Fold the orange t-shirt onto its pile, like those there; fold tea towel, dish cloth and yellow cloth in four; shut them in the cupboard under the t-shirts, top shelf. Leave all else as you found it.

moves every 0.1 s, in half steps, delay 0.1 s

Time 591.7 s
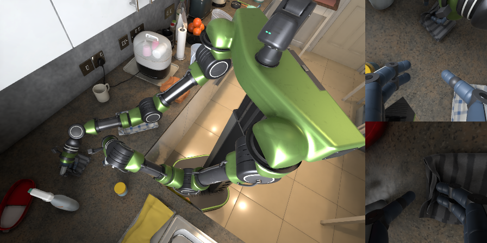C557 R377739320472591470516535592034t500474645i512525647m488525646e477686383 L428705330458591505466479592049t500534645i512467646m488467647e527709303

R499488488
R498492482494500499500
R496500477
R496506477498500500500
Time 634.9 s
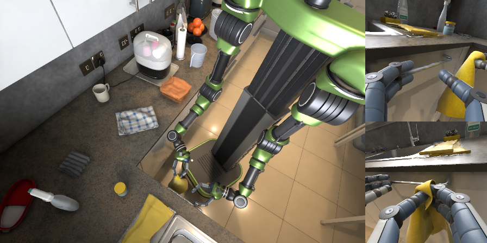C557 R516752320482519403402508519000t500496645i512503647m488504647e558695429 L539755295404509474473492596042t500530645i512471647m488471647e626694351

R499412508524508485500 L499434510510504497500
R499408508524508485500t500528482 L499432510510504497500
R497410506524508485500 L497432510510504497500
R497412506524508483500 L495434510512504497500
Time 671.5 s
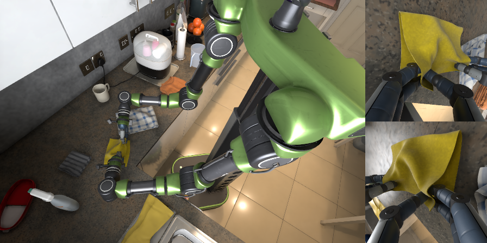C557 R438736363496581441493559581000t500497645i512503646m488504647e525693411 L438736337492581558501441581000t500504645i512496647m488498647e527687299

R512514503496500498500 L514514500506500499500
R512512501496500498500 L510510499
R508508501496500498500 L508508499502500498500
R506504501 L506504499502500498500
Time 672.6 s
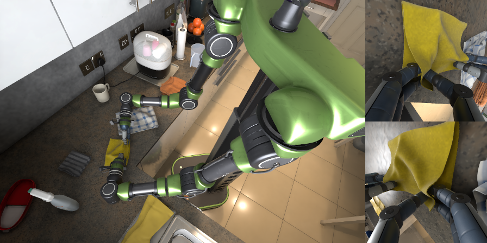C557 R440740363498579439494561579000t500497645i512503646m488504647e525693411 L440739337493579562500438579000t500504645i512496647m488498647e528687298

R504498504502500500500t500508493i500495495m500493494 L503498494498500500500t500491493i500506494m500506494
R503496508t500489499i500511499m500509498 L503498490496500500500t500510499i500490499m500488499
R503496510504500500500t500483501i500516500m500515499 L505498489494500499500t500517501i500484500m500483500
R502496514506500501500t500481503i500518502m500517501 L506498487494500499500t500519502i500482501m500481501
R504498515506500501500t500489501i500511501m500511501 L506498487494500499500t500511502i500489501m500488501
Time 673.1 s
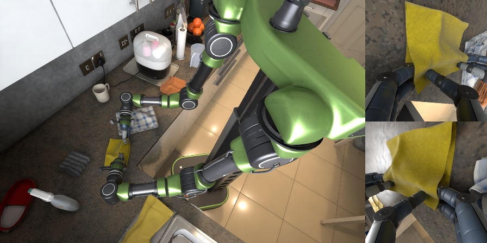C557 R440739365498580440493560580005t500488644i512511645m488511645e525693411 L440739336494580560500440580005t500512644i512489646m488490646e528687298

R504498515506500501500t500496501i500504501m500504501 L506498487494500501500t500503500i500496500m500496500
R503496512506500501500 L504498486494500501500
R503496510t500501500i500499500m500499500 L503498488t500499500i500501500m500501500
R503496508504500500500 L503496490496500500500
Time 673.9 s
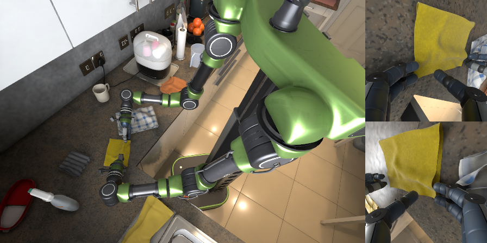C557 R440738369497584446494554584025t500479645i512520647m488520647e527693412 L441738331493584554500446584024t500521645i512480646m488480647e530688298

R495452511520500504500 L497450488480498502500
R493448509518502504500 L495448489482500502500
R493448507516502504500 L495448493485500504500
R493448505512502503500 L494448495487500505500
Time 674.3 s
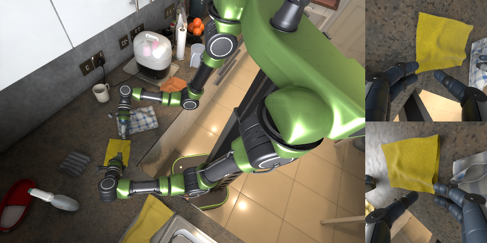C557 R438730371495589456493544589025t500479645i512520647m488520647e527693411 L440730329492590544500456590024t500521645i512480646m488480647e531688298

R495446506512500503500 L494446495488498503500
R496448504510500503500 L496448496488498503500
R496456502510500503500 L496456498
R498468502 L498468498494500501500
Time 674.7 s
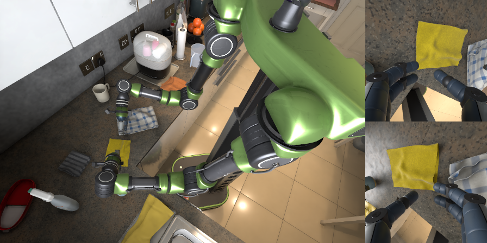C557 R437721372493592462493537593025t500479645i512520647m488520647e525693411 L439721328490593536500464593024t500521645i512480646m488480647e530688299

R498480500504500502500
R500490500 L502492500
L502496500
hold
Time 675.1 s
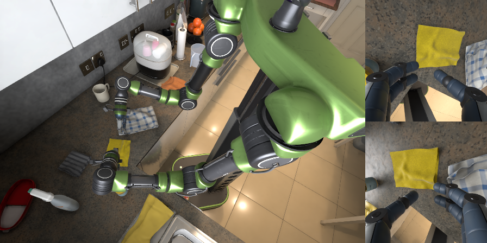C557 R436717373491593465492534594025t500479645i512520647m488520647e524692411 L438717327489594534500466594024t500521645i512480646m488480647e529688299

L502498500
Rt500497500i500503500m500503500 Lt500496500i500503500m500504500
R502502498502500498500 L504502502502494500500t500495500i500504500m500505500
R498506498504500498500t500497500 L506504503504488500500t500495500i500504500m500505500
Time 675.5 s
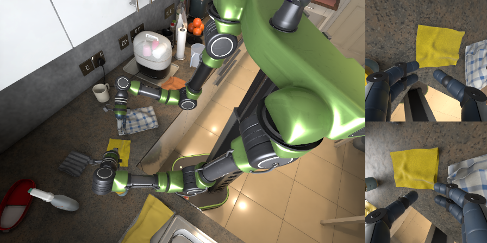C557 R436717373491593465492534594027t500477645i512521647m488521647e524692411 L438717327489594534500466594021t500519645i512481646m488481647e529688299

R496510496506500497500 L510510505508480501500t500495500i500504500m500505500
R493512493508502497500 L511512507512472503500t500495500i500504500m500505500
R493514491510502497500 L513514509514466504500t500495500i500504500m500505500
R491514491510500497500 L513514511514466504500t500495500i500504500m500505500
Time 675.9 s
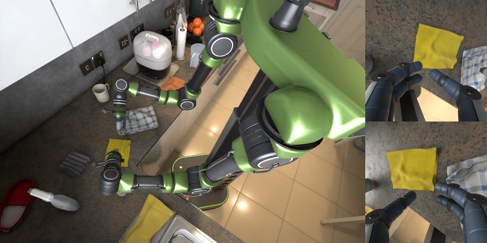C557 R435719372493595469494530595031t500475645i512523647m488523647e522692410 L439719329484592537488461591009t500513645i512486646m488487647e534690300

R491516491511500495500 L513516511512466501500t500495500i500504500m500505500
R491516493511500495500 L513516511512466501500t500495500i500504500m500505500
R491516491511502495500 L513516511514464502500t500496500i500504500m500505500
R491514491512500497500 L513516509514464502500t500497500i500504500
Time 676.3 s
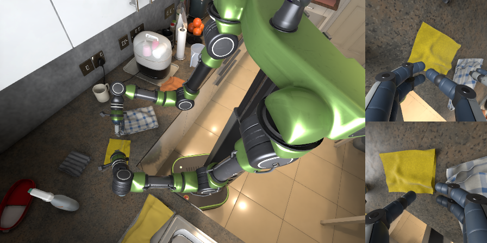C557 R433722370496597476494524597031t500475645i512523647m488523647e519691409 L441722331475589539469454584000t500507645i512490646m488493647e544693301

R491516491512500497500 L513516509514466504500i500505500
R493516491510500497500 L513516509514466504500t500497499i500502500m500503499
R493516491510502497500 L513516511514466504500t500488494i500508496m500510495
R493516493510502497500 L513516511514466502500t500482490i500512494m500515493
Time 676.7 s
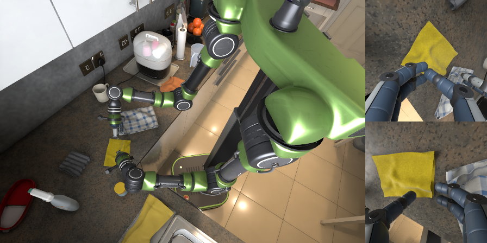C557 R432725369498598482495518598031t500475645i512523647m488523647e516690407 L442725332465585540453447571000t500505645i512494647m488495647e555694302

R493518493510500497500 L511518511512466503500t500480488i500515492m500517491
R493522493510500497500 L509522511511466505500t500485491i500511494m500513493
R494526495510500497500 L507526509513466507500t500493496i500505498m500507497
R496530496510500499500 L505530507513466511500t500499499i500500499m500502499
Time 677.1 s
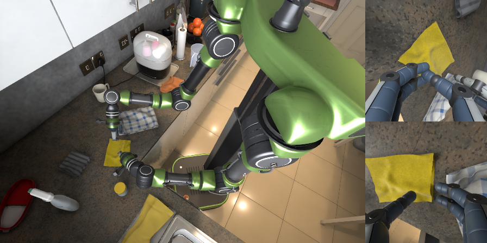C557 R430729368500599489496511599031t500475645i512523647m488523647e514689406 L444728334456581538441441555000t500501643i512497645m488498646e564695302

R500534498510500499500 L502534504511468513500t500502501i500498501m500500501
R502536498508500501500 L500538504508470515500t500501500m500501500
R502540500508500501500 L500540502509470513500m500501500
R502540500506500501500 L500542502509472513500m500501499
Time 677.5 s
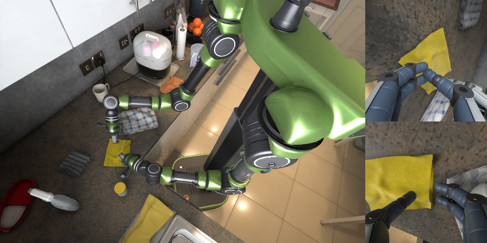C557 R429735367501600495496505600031t500475645i512523647m488523647e513689405 L443734335443574534437433539000t500504644i512494646m488496647e571694302

R502536500506500501500 L502540500505480509500
R502530498 L502534498
R502518498 L500518498
R502508500
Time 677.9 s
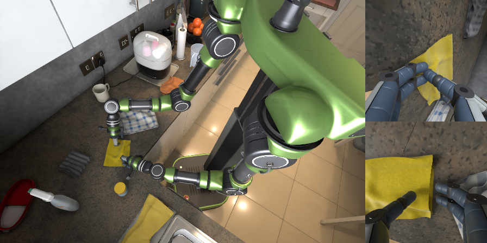C557 R429742367500600498496502600031t500475645i512523647m488523647e513689404 L443741335436571529436429530000t500504644i512494646m488496646e574694301

L502500500
Li500501500
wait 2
L500500500
L500502500
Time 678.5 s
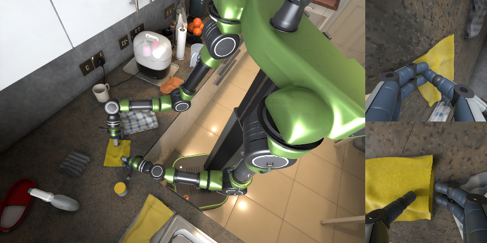C557 R429742367500600498496502600031t500475645i512523647m488523647e513689404 L443742335436571529436429530000t500504644i512495646m488496646e573694301

L502504500
L502504500
L502504500t500495498i500504498m500505498
L502504500t500484491i500512494m500513493
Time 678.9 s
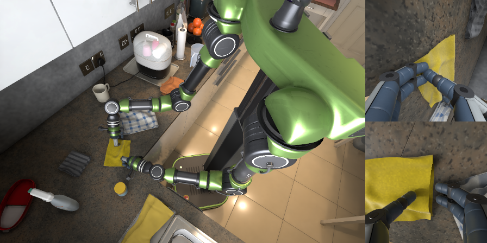C557 R429742367500600498496502600031t500475645i512523647m488523647e513689404 L443742335436571529436429530000t500504644i512495646m488496646e573694301

L502506500t500476484i500519489m500520488
Lt500476484m500520488
L502504500t500478486m500519489
Lm500519490
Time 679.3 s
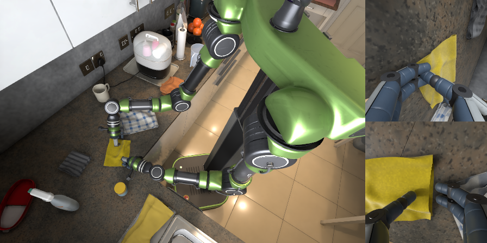C557 R430742367500600498496502600031t500475645i512523647m488523647e513689404 L443743335436571529436429530000t500499641i512499644m488499644e573694301

hold
hold
L502500500502500500500
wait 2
L502500500498500498500
L502498502497500494500
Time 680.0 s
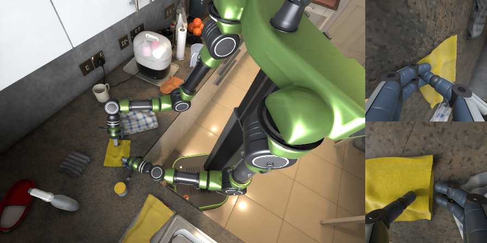C557 R429742367500600498496502600031t500475645i512523647m488523647e513689404 L443743335436571530436429530000t500499642i512499644m488500645e573694301

L502498504495500489500
L504498502496500485500
L504496502494500483500
L504496500492500483500
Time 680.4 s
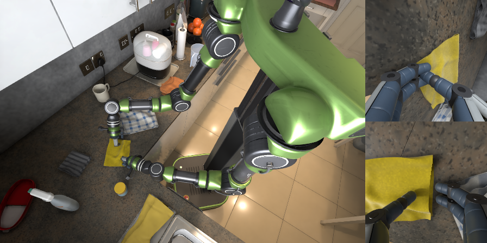C557 R429742367500600498496502600031t500475645i512523647m488523647e513689404 L443743335440575528432434532000t500499641i512499644m488500645e572694301

L502498500494500485500
L502500500495500489500
hold
hold
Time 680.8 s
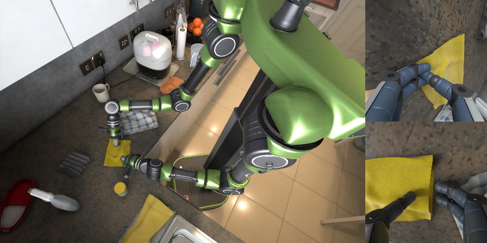C557 R429742368500600498496502600031t500475645i512523647m488523647e513689404 L443743335447581525426441534000t500499641i512499644m488500645e570695301

hold
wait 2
L502502500
L502504500
L502504500
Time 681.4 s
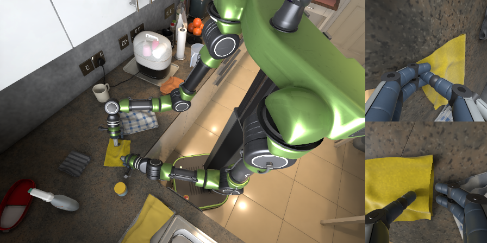C557 R429742367500600498496502600031t500475645i512523647m488523647e513689404 L443744335448582524426442534000t500499641i512499644m488500645e570695301

L502504500
L502506500
hold
hold
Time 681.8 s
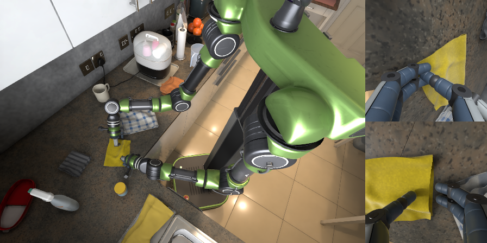C557 R430742367500600498496502600031t500475645i512523647m488523647e513689404 L443744335448582524426442534000t500499642i512499644m488501644e570695301

Li500515492
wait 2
R502500500
R502504500 L502504500
R502506500
R502508500 L502502500
R502508500
